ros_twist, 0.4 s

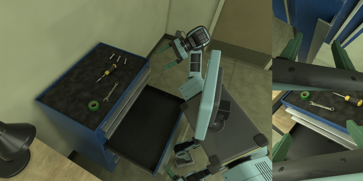R 282 -366 545, 82 -12 -57, -10 -99 7, 110. L 363 68 69, 25 -93 -28, 23 -22 95, 60. Camera 618 277 1152, -18 -61 -77, -96 28 0

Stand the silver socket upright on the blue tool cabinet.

right_twist: {linear: {x: 0.000, y: 0.000, z: 0.000}, angular: {x: 0.00, y: 0.00, z: 0.00}}
right_gripper: {position: 0.110}
left_twist: {linear: {x: -0.057, y: 0.085, z: 0.002}, angular: {x: 0.00, y: 0.00, z: 0.00}}
left_gripper: {position: 0.060}
